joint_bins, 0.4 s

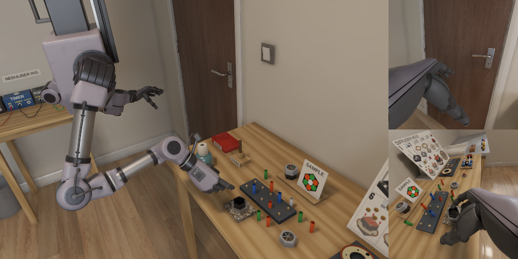R joints -32 24 132 -13 -66 119, 366 -385 113, 63 29 -72, 18 -96 -22, 47, tips 15 3 126, 24 87 126, 5 44 74, -11 40 66, -27 38 60. L joints -57 21 129 -75 -34 142, 288 328 160, 75 -14 -65, -48 -79 -38, 96, tips 15 12 123, 26 -105 124, 5 -106 125, -16 -106 122, -40 -102 103. Torso joints 563. Base. Camera 106 -1078 753, 22 84 -50, 95 -30 -10

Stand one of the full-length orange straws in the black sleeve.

148 126 111 134 128 120 78 128 137 128 127 117 128 128 128 128 128 128 128 128 128 128 128 128 128 128 128 128 255 128 128 128 128 128 128 128 128 128 128 128 128 128 128 128 128 128 128 128
